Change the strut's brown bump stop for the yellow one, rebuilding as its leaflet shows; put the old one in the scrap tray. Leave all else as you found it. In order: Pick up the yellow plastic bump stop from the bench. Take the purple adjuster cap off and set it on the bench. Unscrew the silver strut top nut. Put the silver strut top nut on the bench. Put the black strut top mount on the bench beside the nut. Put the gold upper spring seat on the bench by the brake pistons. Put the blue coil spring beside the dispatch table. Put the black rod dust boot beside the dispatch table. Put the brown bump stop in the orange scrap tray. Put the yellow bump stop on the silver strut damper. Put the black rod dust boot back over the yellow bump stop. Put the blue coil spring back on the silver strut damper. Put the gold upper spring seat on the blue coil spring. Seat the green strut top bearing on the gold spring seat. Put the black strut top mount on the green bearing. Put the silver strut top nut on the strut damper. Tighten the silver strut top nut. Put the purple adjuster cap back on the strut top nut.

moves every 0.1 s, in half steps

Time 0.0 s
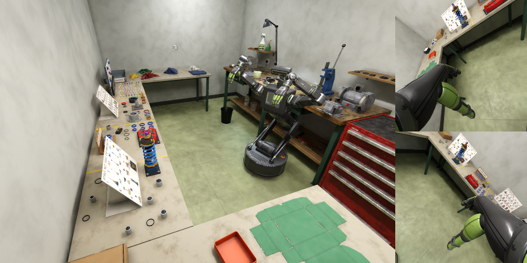C531 R590634708500600500421500439096t515488623i521606624m504606625r487607622l472604602e615628786 L662652616500600501580500560096t515512623i521394624m504394625r487393622l472396602e744643612

R501498502 L501498502
R501494502 L501494502
R503488501e500490500 L503488501e500490500
R503476501e501478502 L503476501e502478499
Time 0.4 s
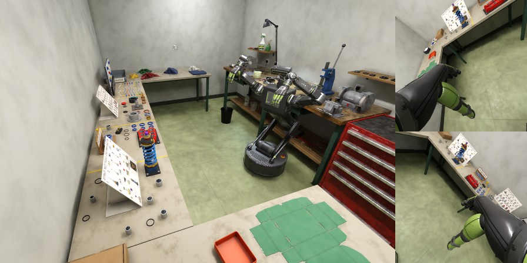C531 R590632708500600500421500439096t515488623i521606624m504606625r487607622l472604602e615627785 L662650616500600501580500560096t515512623i521394624m504394625r487393622l472396602e744642612

R503466501e499468503 L501466502e502468499
R503458501e500462500 L501458502e500460500
R501452502e501458497 L501452502e498458501
R501450502e503456497 L503450503e498456501
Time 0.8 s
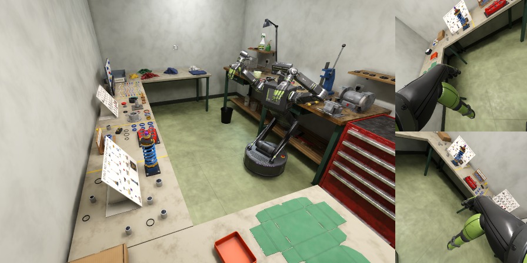C531 R590622708500600500421500439096t515488623i521606624m504606625r487607622l472604602e615619785 L661641616500600501580500560096t515512623i521394624m504394625r487393622l472396602e744634612

R503452503e502456499 L503452503e498458501
R503456503e500458500 L503456501e500458500
R501456504e500460500 L501456502e500458500
R501458502e500460500 L501456502e500460500
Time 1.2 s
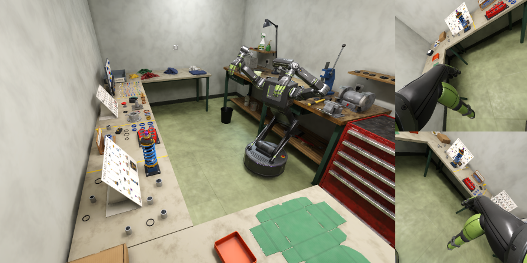C531 R590613708500600500421500439096t515488623i521606624m504606625r487607622l472604602e615609785 L662631616500600501580500560096t515512623i521394624m504394625r487393622l472396602e744624612

R501460502e500460500 L501458502e500460500
R503458501e500460500 L503458501e502460499
R503458503e498460501 L503460503e502462499
R503458503e498460501 L503458503e502460499
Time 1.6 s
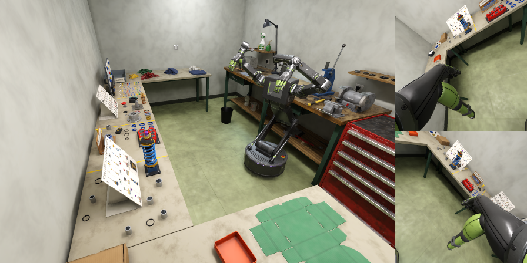C531 R590604708500600500421500439096t515488623i521606624m504606625r487607622l472604602e615600785 L662622616500600501580500560096t515512623i521394624m504394625r487393622l472396602e744615612

R501458502e500460500 L503458501e500458500
R501456502e500458500 L501456502e500458500
R501456502e500458500 L501456502e500458500
R503456503e500458500 L501456502e498458501
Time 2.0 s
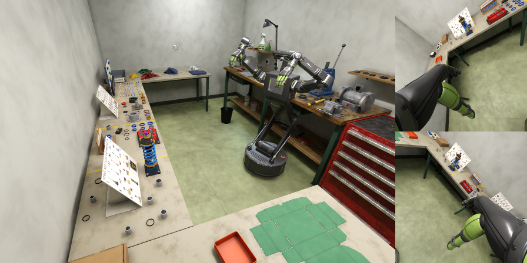C531 R590594708500600500421500439096t515488623i521606624m504606625r487607622l472604602e615591785 L662613616500600501580500560096t515512623i521394624m504394625r487393622l472396602e744606612

R503456503e500460500 L503456503e498460501
R503458501e500460500 L503458503e500462500
R501462502e500462500 L501462502e500462500
R501460502e500462500 L501460502e500462500
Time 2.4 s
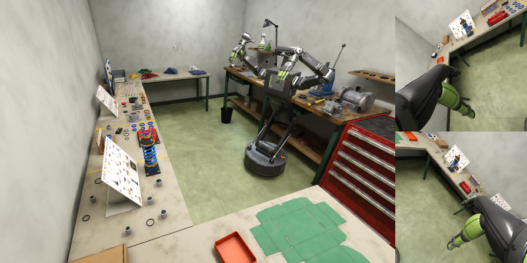C531 R590586708500600500421500439096t515488623i521606624m504606625r487607622l472604602e615582785 L661604616500600501580500560096t515512623i521394624m504394625r487393622l472396602e744597612

R501462504e498464501 L503460501e499462498
R503468503e497466503 L503468501e501466497
R503478501e495474504 L501480504e503474497
R503488501 L501488504
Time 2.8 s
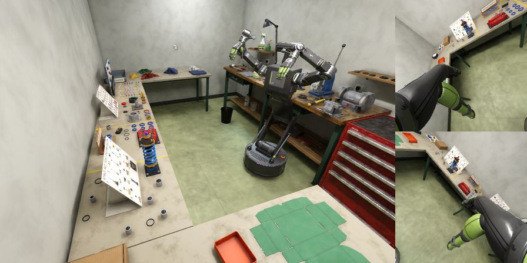C531 R590580708500600500421500439096t515488623i521606624m504606625r487607622l472604602e615575786 L661598616500600501580500560096t515512623i521394624m504394625r487393622l472396602e744590612

hold
hold
hold
hold
hold
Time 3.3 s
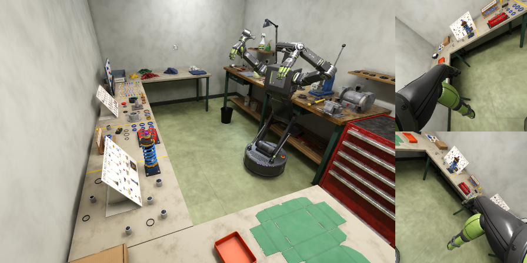C531 R590580708500600500421500439096t515488623i521606624m504606625r487607622l472604602e615575786 L662598616500600501580500560096t515512623i521394624m504394625r487393622l472396602e744589612

B501499500
B504498500
B508497501
B511495501
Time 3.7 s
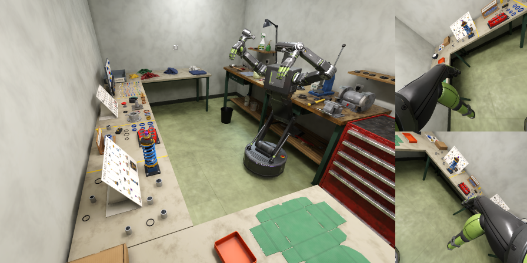C531 R589579708500600500421499439096t515488623i521606624m504606625r487607622l472604602e613575785 L660598615499600501580500560096t515512623i521394624m504394625r487393622l472396602e743589612

B514493502
B518492502
B522490502
B525489502
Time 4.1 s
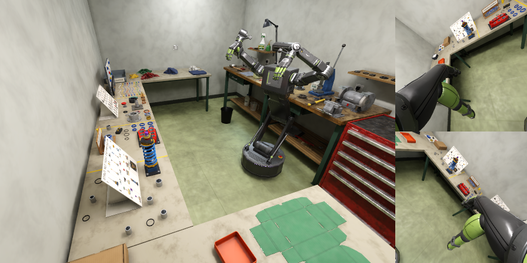C531 R581580705500600500421500439096t515488623i521606624m504606625r487607622l472604602e604575783 L652598613500600501579500561096t515512623i521394624m504394625r487393622l472396602e735589610

B528487503
B531486503
L501498502 B534485504
B537483504
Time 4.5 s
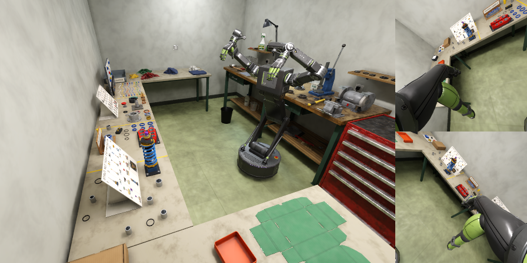C531 R566580700500600500422500438096t515488623i521606624m504606625r487607622l472604602e589575778 L639598609500600501579500562096t515512623i521394624m504394625r487393622l472396602e722589607

B539482504
B542481504
B544480504
B548478505
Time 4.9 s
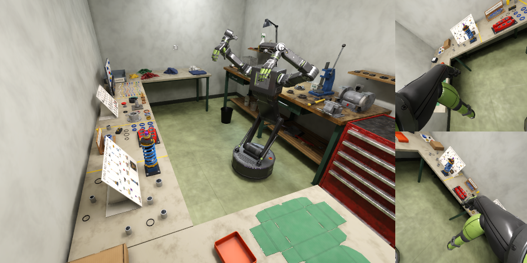C531 R547580694500600500422500437096t515488623i521606624m504606625r487607622l472604602e569575772 L621598603500600501578500563096t515512623i521394624m504394625r487393622l472396602e704589602

B550477505
B551477505
B553477505
B555475506
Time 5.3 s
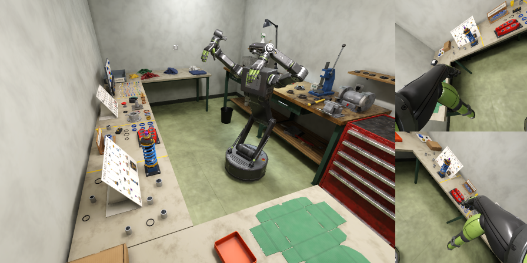C531 R523580685500600500423500436096t515488623i521606624m504606625r487607622l472604602e544575764 L598598596500600501577500564096t515512623i521394624m504394625r487393622l472396602e681589596

B556475506
B558474506
B558474506
B559473506
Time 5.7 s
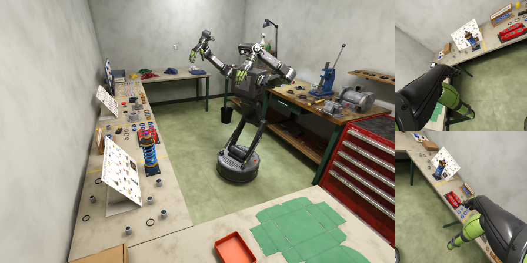C531 R497580675500600500425500434096t515488623i521606624m504606625r487607622l472604602e516575754 L574598588500600501576500565096t515512623i521394624m504394625r487393622l472396602e657589589

B559473506
B560473506
B560473506
B560472506
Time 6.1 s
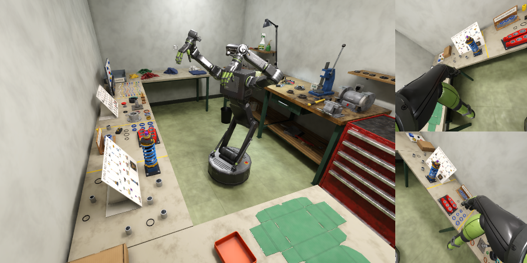C531 R469580664500600500426500433096t515488623i521606624m504606625r487607622l472604602e487575744 L548598578500600501575500567096t515512623i521394624m504394625r487393622l472396602e631589581

B560473506
B561473506
B560473506
B558473506
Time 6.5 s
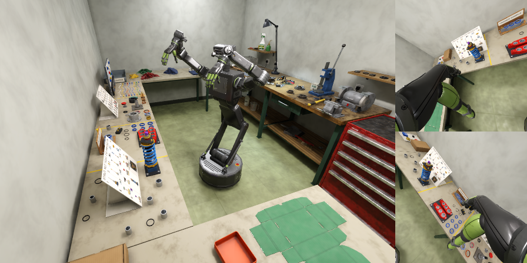C531 R442580653500600500427500432096t515488623i521606624m504606625r487607622l472604602e458575733 L522598568500600501573500568096t515512623i521394624m504394625r487393622l472396602e605589573

B557474506
B556475506
B555476506
B554476505
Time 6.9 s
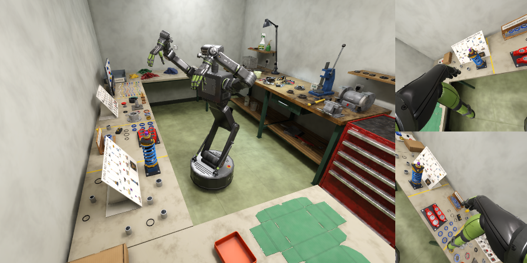C531 R417580642500600500428500430096t515488623i521606624m504606625r487607622l472604602e432574722 L498598559500600501572500569096t515512623i521394624m504394625r487393622l472396602e581589565

B552476505
B550477505
B547479505
B546479505
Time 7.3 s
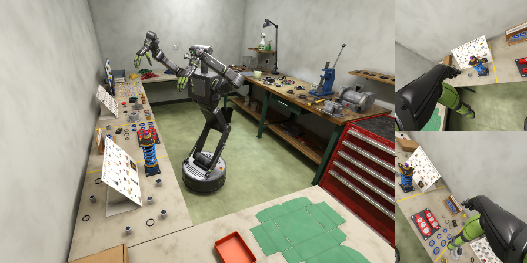C531 R394580632500600500430500429096t515488623i521606624m504606625r487607622l472604602e408574712 L477598550500600501571500570096t515512623i521394624m504394625r487393622l472396602e560589557

B542481505
B539482504
B537483503
B535484503
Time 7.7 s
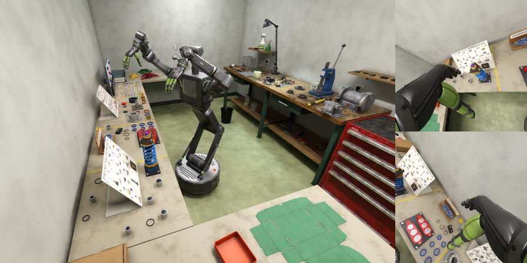C531 R376580623500600500430500428096t515488623i521606624m504606625r487607622l472604602e389574704 L460598542500600501570500571096t515512623i521394624m504394625r487393622l472396602e543589551

B532486503
B529487503
B525488503
B522490503
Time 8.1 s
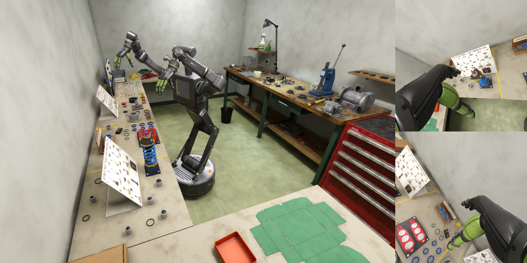C531 R363580616500600500431500428096t515488623i521606624m504606625r487607622l472604602e375574698 L448598537500600501569500572096t515512623i521394624m504394625r487393622l472396602e531589546

B519492502
B515493501
B512494501
B508496501
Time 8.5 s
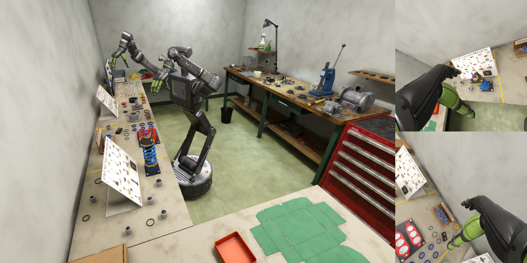C531 R356580613500600500431500427096t515488623i521606624m504606625r487607622l472604602e368574694 L441598534500600501569500572096t515512623i521394624m504394625r487393622l472396602e524589543

B505498501
hold
hold
hold
